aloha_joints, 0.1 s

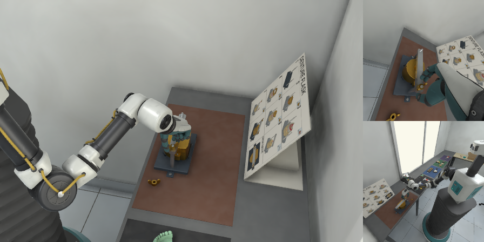R joints 6 24 107 30 -74 -6, 470 -320 122, 0 0 -100, 97 23 0, 39, tips 14 20 125, 24 74 126, 8 74 126, -10 41 64, -22 39 58. Torso joints 445. Base. Camera -142 -955 999, 54 52 -66, 72 -69 4
[0.105, 0.425, 1.859, 0.518, -1.296, -0.103, 0.40, 0.014, 0.020, 0.125, 0.024, 0.074, 0.126, 0.008, 0.074, 0.126, -0.010, 0.041, 0.064, -0.022, 0.039, 0.058, 0.445, 0.000, 0.000, 0.000]

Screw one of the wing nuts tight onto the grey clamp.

[0.112, 0.491, 1.879, 0.655, -1.320, -0.199, 0.50, 0.015, 0.015, 0.124, 0.024, 0.078, 0.126, 0.006, 0.078, 0.125, -0.010, 0.040, 0.066, -0.022, 0.039, 0.059, 0.445, 0.000, 0.000, 0.001]
